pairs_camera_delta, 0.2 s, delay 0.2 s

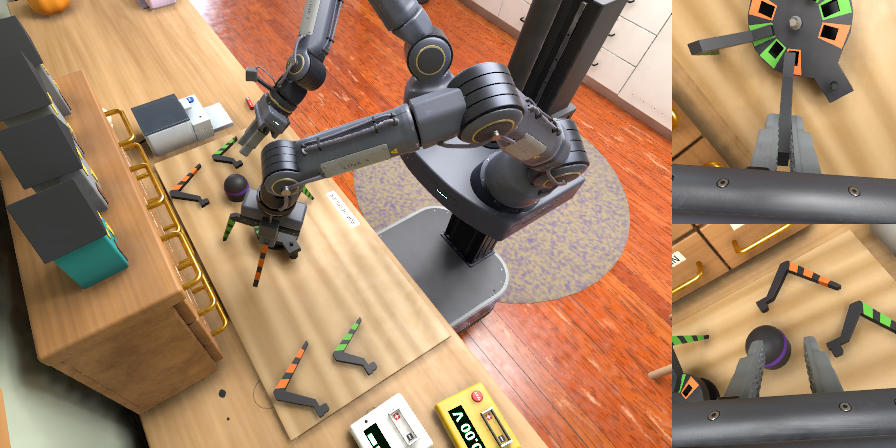R -213 -184 992, -67 66 35, -24 -63 74, 35. L -137 30 848, -24 53 81, 96 27 11, 9. Base. Camera 821, 0 -58 -82

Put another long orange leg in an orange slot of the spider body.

R: position x=-31 y=-7 z=+46 rotation rx=+11.0 ry=+11.9 rz=+18.9 | L: position x=+0 y=+1 z=+2 rotation rx=+0.1 ry=+0.0 rz=-0.1 grip=-9 | base forward=+0 left=+0 turn_left=+0.0
